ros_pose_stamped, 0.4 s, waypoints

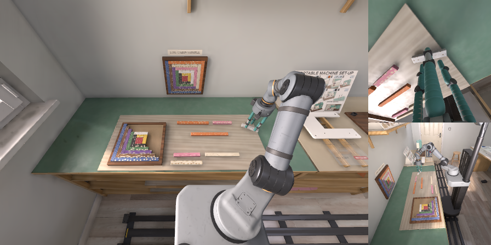R 545 -273 844, 0 1 -100, 4 -100 -1, 48. Base. Head 0 50. Camera 15 169 1518, 64 0 -77, 0 -100 0
pose: {position: {x: 0.5446, y: -0.2730, z: 0.8443}, orientation: {x: -1.000, y: -0.022, z: -0.002, w: 0.004}}
gripper: {position: 0.0482}
base: {forward: 0.0000, left: 0.0000, turn_left: 0.000}
head: {pan: 0.001, tilt: 0.881}

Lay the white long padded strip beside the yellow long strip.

pose: {position: {x: 0.5434, y: -0.2724, z: 0.8348}, orientation: {x: -1.000, y: -0.023, z: 0.003, w: 0.004}}
gripper: {position: 0.0272}
